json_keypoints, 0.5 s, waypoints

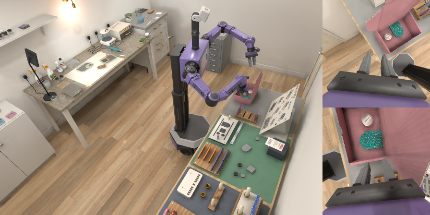R 507 -56 124, 24 27 -93, 96 -19 19, 36. L 518 274 219, 27 -37 -89, -80 -60 0, 30. Base. Camera 521 -1615 1461, -35 63 -70, 92 38 -11
{"right": {"points": [477.9, -88.5, 236.1, 479.8, -50.7, 118.9, 533.4, -61.0, 129.6]}, "left": {"points": [485.7, 318.1, 326.1, 498.4, 259.1, 219.4, 538.4, 289.3, 219.2]}, "base": [0.0, 0.0, 0.000]}

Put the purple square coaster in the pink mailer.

{"right": {"points": [485.0, -212.6, 230.1, 465.6, -171.0, 115.7, 520.2, -181.5, 116.2]}, "left": {"points": [486.0, 318.7, 326.0, 498.7, 259.8, 219.2, 538.7, 290.0, 219.1]}, "base": [0.0, 0.0, -0.001]}
